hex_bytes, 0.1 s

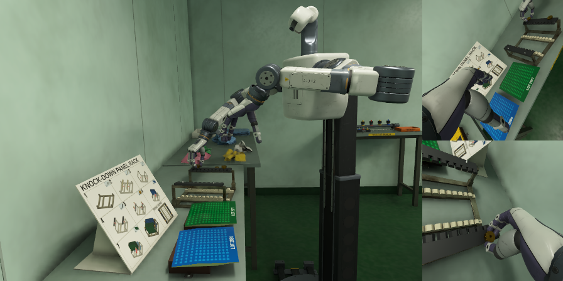R -88 384 1568, 1 100 1, -81 1 -58, 19, tips 15 31 124, 23 66 125, 6 63 124, -10 43 56, -22 42 51. L 97 161 995, 0 100 0, 81 0 -59, 96, tips 15 12 123, 21 -106 124, 4 -106 125, -13 -107 122, -28 -104 102. Base. Camera 1336, -1 16 99, 100 5 0

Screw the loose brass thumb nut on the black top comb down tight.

7F97FF7FC804808A3FF618068277F37FE7ED7F98007ED7FA800800800800800800800800800800800800000800800800800800800800800800800800800800800800800800800
